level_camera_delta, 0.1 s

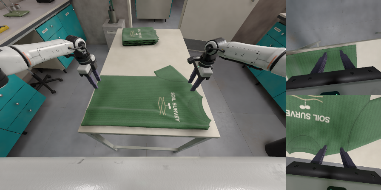R 310 503 428, 0 100 0, 3 0 100, 57. L -297 503 450, 0 100 0, 3 0 100, 54. Base. Head 0 55. Camera 1345, 0 82 57, 100 0 0

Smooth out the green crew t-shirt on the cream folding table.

R500500501501500500500 L500501502501500500500 B500500500
